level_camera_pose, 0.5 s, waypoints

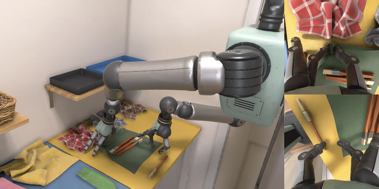R 123 679 926, -10 99 6, -70 -12 70, 29, tips 0 -24 145, 23 103 129, 0 22 146, -23 102 129. L -147 722 998, -23 96 16, 50 -2 87, 0, tips 0 12 146, 23 -87 142, 0 -5 147, -23 -77 145. Base. Camera 1549, 3 41 91, 100 -8 0
R531670482490599506430488570029t500500500i500500500m500500500r500500500 L463681500477596516550498587000t500500500i500500500m500500500r500500500 B500500500

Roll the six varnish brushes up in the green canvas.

R535675470494600505417492555029 Lt500484493i500499499m500519490r500501500
